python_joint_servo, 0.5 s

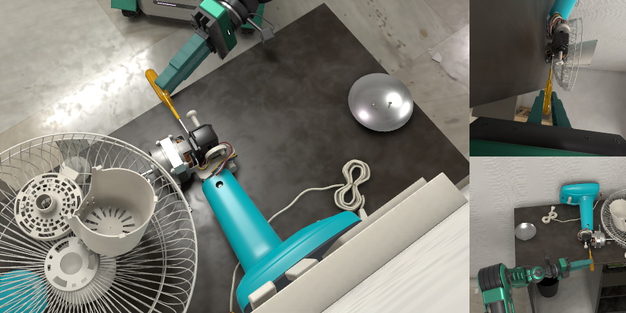R joints -55 63 -17 96 64 -2 -18, 970 160 31, 84 -52 -16, 10 -14 98, 17. Camera 1404 371 901, -34 -6 -94, -17 98 0
arm.servo_j([-0.960, 1.095, -0.292, 1.676, 1.118, -0.031, -0.312])
arm.gripper.move(0.017)

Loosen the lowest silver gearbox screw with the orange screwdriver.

arm.servo_j([-0.920, 0.988, -0.255, 1.741, 1.015, -0.038, -0.338])
arm.gripper.move(0.008)
